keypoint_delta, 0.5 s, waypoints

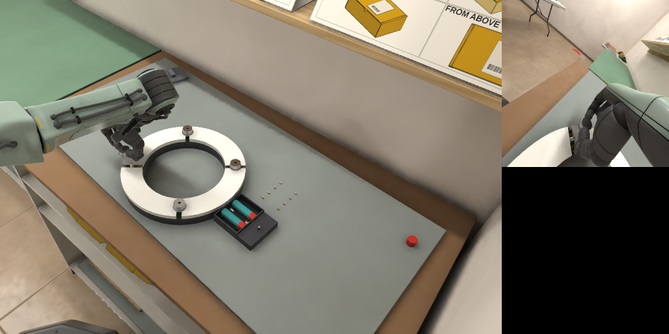R -268 681 691, 0 100 2, -79 -2 61, 9, tips 23 36 128, 24 75 131, 8 54 75, -14 51 67. Base. Camera 1510, 4 72 69, 100 -5 0

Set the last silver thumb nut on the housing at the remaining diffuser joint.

R515508483495499503506500486t500506498i501492497m500500500r500500500 B500500500
